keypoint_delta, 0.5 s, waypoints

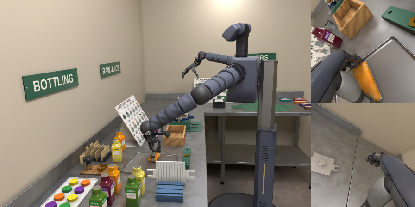R 297 247 2173, 0 100 0, -90 0 44, 96, tips 15 -24 116, 21 118 117, 4 119 118, -12 119 114, -28 115 94. L -27 570 1266, -7 100 2, -30 0 -95, 96, tips 15 11 123, 21 -105 125, 4 -103 125, -13 -102 121, -28 -98 106. Base. Camera 1414, -1 21 98, 100 5 0

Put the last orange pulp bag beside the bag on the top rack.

R500500500i500500500m500501499r500501500l500500500 L500501500504499513496500486t500486503i500506502m500503500r500502500l500499500 B500500500
